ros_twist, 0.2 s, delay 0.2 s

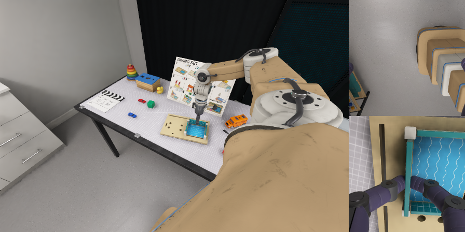R 312 -563 805, 1 -5 -100, -43 90 -5, 0, tips 0 -7 145, 0 9 146. L 404 355 1135, 0 0 -100, 0 -100 0, 126, tips 0 75 146, 0 -74 147. Base. Head -50 45. Camera 73 -64 1383, 45 -54 -71, -77 -64 0

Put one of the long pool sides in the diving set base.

right_twist: {linear: {x: 0.005, y: 0.002, z: -0.012}, angular: {x: 0.00, y: 0.00, z: -0.02}}
right_gripper: {position: 0.000}
right_thumb: {thumb_x: 0.000, thumb_y: 0.000, thumb_z: 0.000}
right_index: {index_x: 0.000, index_y: 0.000, index_z: 0.000}
left_twist: {linear: {x: 0.000, y: 0.000, z: 0.000}, angular: {x: 0.00, y: 0.00, z: 0.00}}
left_gripper: {position: 0.126}
left_thumb: {thumb_x: 0.000, thumb_y: 0.000, thumb_z: 0.000}
left_index: {index_x: 0.000, index_y: 0.000, index_z: 0.000}
cmd_vel: {linear: {x: 0.000, y: 0.000}, angular: {z: 0.00}}
head: {pan: 0.00, tilt: 0.00}
